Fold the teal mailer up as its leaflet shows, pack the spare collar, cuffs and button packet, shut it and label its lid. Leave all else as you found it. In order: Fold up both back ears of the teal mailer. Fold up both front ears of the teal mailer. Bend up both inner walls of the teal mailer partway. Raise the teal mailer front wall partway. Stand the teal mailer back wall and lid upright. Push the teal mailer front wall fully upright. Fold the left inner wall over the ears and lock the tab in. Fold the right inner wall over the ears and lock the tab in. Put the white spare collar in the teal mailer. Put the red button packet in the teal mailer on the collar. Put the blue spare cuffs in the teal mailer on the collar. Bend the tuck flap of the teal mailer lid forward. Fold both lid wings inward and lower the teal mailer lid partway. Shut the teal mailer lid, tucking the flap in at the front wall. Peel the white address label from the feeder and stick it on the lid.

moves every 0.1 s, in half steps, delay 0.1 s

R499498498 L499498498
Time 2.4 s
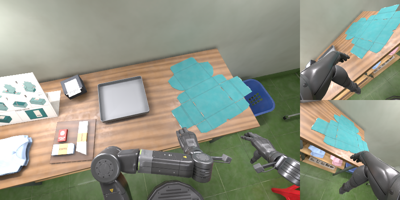C564 R615699278500600500492500600096t515488623i521606624m504606625r487607622l472604602e663624196 L540687282500600500508500400096t515512623i521394624m504394625r487393622l472396602e462640259

R498492497e506504499 L498492497e502504503
R498476497502500499500e515504498 L499476494502500499500e503508505
R498458497e522496499 L499458494e504504503
R500444496e522484499 L499446494e506496499
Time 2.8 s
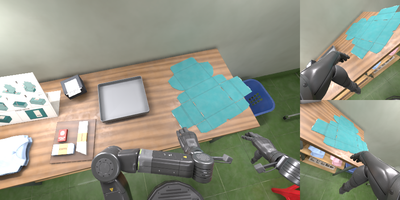C564 R615695278500600501492499600096t515488623i521606624m504606625r487607622l472604602e666624195 L540683282500600501508501400096t515512623i521394624m504394625r487393622l472396602e462641259

R500440496e519476501 L498442497e507490496
R498444497500500500500e514472501 L497446499e508486493
R497452499e511470503 L497452499e507482492
R498458501e507468505 L497458499e507482492
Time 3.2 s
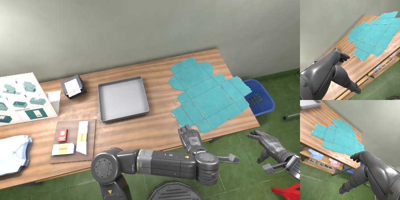C564 R615684278500600501492499600096t515488623i521606624m504606625r487607622l472604602e669618196 L540672281500600500508500400096t515512623i521394624m504394625r487393622l472396602e463638258

R497460499e506466503 L497460499e507480492
R497462499e505464504 L497462499e507482492
R497460499e505464504 L498462501e508486493
R498460501e505464504 L498462501e510492494
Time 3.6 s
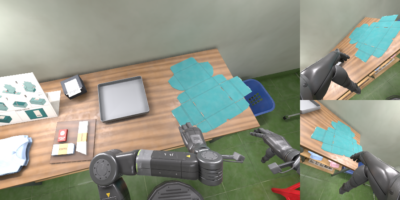C564 R615677278500600501492499600096t515488623i521606624m504606625r487607622l472604602e669611197 L540664282500600500508500400096t515512623i521394624m504394625r487393622l472396602e464634256

R497466499e506464506 L498466501500500500500e511498496
R498480501498500501500e505476509 Le511512499
R498492501e503492505
Re501504502
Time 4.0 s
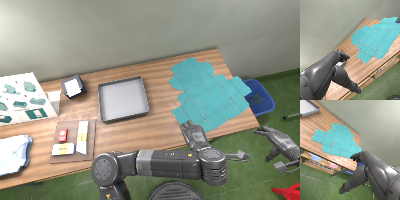C564 R615673278500600500492500600096t515488623i521606624m504606625r487607622l472604602e670606198 L540661282500600500508500400096t515512623i521394624m504394625r487393622l472396602e466636256

L498498501500500500500
hold
hold
hold
L496498497498502501500e503508501
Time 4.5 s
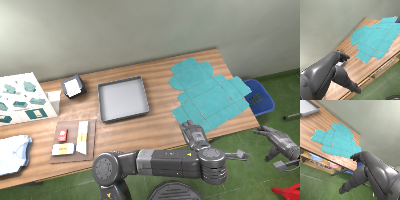C564 R615673278500600500492500600096t515488623i521606624m504606625r487607622l472604602e670606198 L540661282500600500508500400096t515512623i521394624m504394625r487393622l472396602e466636256

L491502496496506500500e493516499
L485508494490512499500e487524498
L478512494486520499500e476534495
L471516493483526498500e470544492
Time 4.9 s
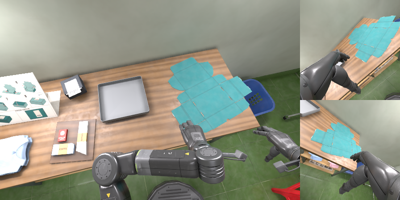C564 R615673278500600500492500600096t515488623i521606624m504606625r487607622l472604602e670606198 L538662281500600496502496400096t515512623i521394624m504394625r487393622l472396602e463640255

L464520493481534495500e463554487
L457526492480540493500e454564480
L448528493482544492500e450572473
L438530491485546490500e445574464
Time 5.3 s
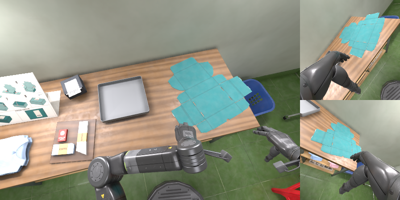C564 R615673278500600500492500600096t515488623i521606624m504606625r487607622l472604602e670606198 L531666280500598482478483404096t515512623i521394624m504394625r487393622l472396602e454652251

L431532491489548488500e441576457
L424532492494550485500e441574448
L420532492500550484500e442570441
L414532491506548485500e442564434
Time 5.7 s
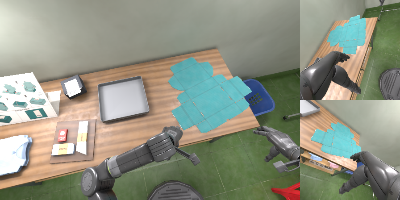C564 R615673278500600500492500600096t515488623i521606624m504606625r487607622l472604602e670606198 L518673278502597476446481418096t515512623i521394624m504394625r487393622l472396602e443667241

L413534489511546487500e444558429
L415530488516540488500e448548428
L418528489519536489500e450540427
L422524489521534493500e454530432
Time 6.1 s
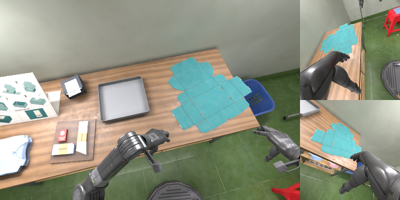C564 R615673278500600500492500600096t515488623i521606624m504606625r487607622l472604602e670606198 L501680276505598483423493437096t515512623i521394624m504394625r487393622l472396602e432677227

L430520489522530494500e462522437
L439514489521524497500e468516443
R499498498 L448510490518520499500e473510453
L459508493514516501500e479506463
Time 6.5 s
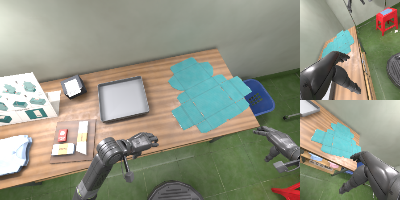C564 R615672278500600500492500600096t515488623i521606624m504606625r487607622l472604602e670606198 L488684275506600497412504452096t515512623i521394624m504394625r487393622l472396602e425681215

L471506493512512500500
L482502496
hold
hold
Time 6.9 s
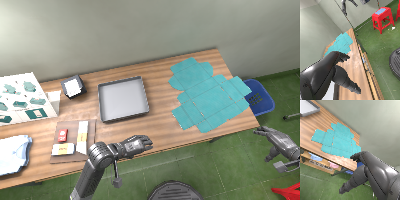C564 R614672278500600500492500600096t515488623i521606624m504606625r487607622l472604602e670606198 L483685274506600503409507459096t515512623i521394624m504394625r487393622l472396602e423681211

hold
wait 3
L500496500
hold
hold
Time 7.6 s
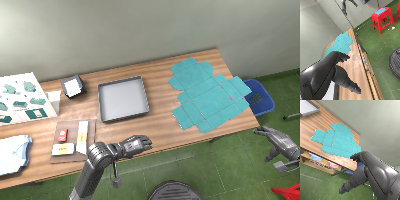C564 R615672278500600500492500600096t515488623i521606624m504606625r487607622l472604602e670606198 L483684274506600503409507459096t515512623i521394624m504394625r487393622l472396602e423681211

hold
Lm500501500
Li498500500m500515500r500508501l500501501
Li496500500m500547485r500538496l502520507
Li495500500m501555465r502563471l505552499
Lm502543453r502555450l507563472
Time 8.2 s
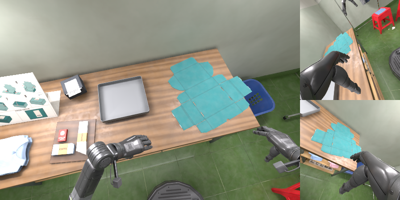C564 R615672278500600500492500600096t515488623i521606624m504606625r487607622l472604602e670606198 L483684274506600503409507459087t515512623i518395624m504426619r487417621l473407607e423681211

Li498500500m502519463r502528451l505543452
Lr501505472
Ll500500481
Lr500500497
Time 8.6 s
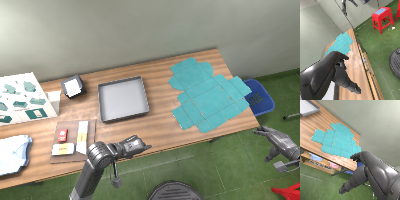C564 R615672278500600500492500600096t515488623i521606624m504606625r487607622l472604602e670606198 L483684274506600503409507459072t515512623i516395624m506456575r490460569l478461563e423681211

Lr500500498l501500498
R504498500
R512500500500498500500e511522491
R522500499500496500500e518540487
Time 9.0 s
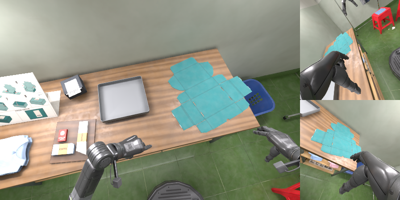C564 R616672278500600500492500600096t515488623i521606624m504606625r487607622l472604602e671608197 L483684274506600503409507459072t515512623i516394624m506457575r490460566l479461560e423681211

R530504499498494501500e523554484
R531508498498490501500e525566484
R529516498497486502500e528584484
R522520499495480503500e523598496
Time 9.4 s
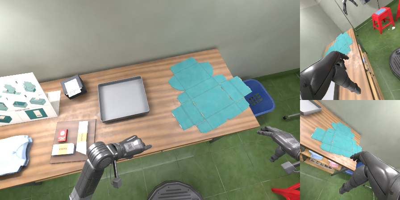C564 R621674278499600499486501599096t515488623i521606624m504606625r487607622l472604602e676621194 L483684274506600503409507459072t515512623i516394624m506457575r490460566l479461560e423681211

R512526500493474504500e520606503
R494532501494466506500e513610518
R477534504496458505500e501616530 Le501498502
R460534506498450505500e490618543
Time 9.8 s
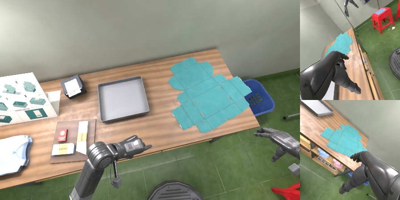C564 R621681278496600494464504593096t515488623i521606624m504606625r487607622l472604602e679643196 L483684274506600503409507459072t515512623i516394624m506457575r490460566l479461560e423681211

R440530508501442506500e478610558 L499500498
R428524511504438507500e468600566
R419514511507436505500e460584575
R416506510509438504500e455570576
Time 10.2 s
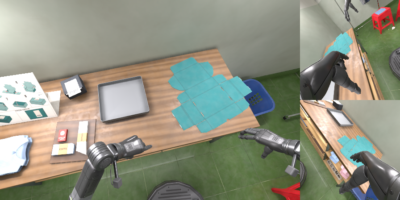C564 R608686280494600494429500571096t515488623i521606624m504606625r487607622l472604602e673663209 L483684274506600503409507459072t515512623i516394624m506457575r490460566l479461560e423681211

R417500508511440503500e454554574
R423496507511446503500e455540567
R433492503513454502500
R448492502510462501500
